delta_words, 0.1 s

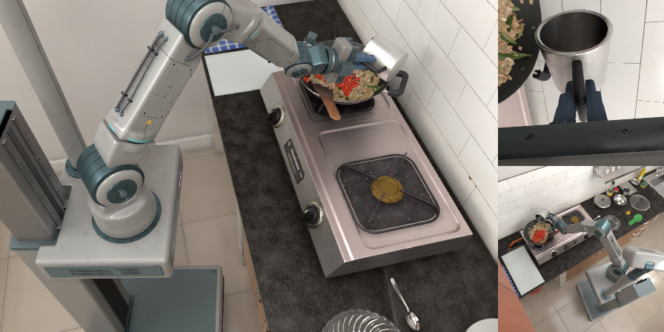R 314 787 959, 90 29 31, 28 -96 10, 11. Base. Camera 1100, 0 79 61, 100 1 0

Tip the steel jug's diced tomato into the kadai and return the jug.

R right 5 down 1 near 11 tipaway 17 cw 6 tipleft 9 close 11 B500500500
